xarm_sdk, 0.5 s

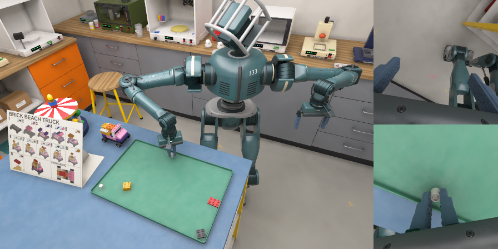R 330 -319 34, 0 0 -100, 32 -95 0, 14. L 249 328 147, 0 1 -100, 0 -100 -1, 110. Base. Camera 1112 -154 906, -75 -8 -66, -6 100 -5
right.set_servo_cartesian([330.0, -319.1, 34.5, 180.0, 0.3, 18.4])
right.set_gripper_position(111)
left.set_servo_cartesian([249.4, 328.3, 147.4, -179.6, -0.2, 0.0])
left.set_gripper_position(850)
base.move(0.0, 0.0, 0.0)

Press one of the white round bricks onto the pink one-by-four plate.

right.set_servo_cartesian([287.3, -410.4, 79.5, 180.0, 0.0, 5.9])
right.set_gripper_position(1)
left.set_servo_cartesian([249.2, 328.3, 147.5, -179.6, -0.2, 0.0])
base.move(0.1, -0.2, 0.0)
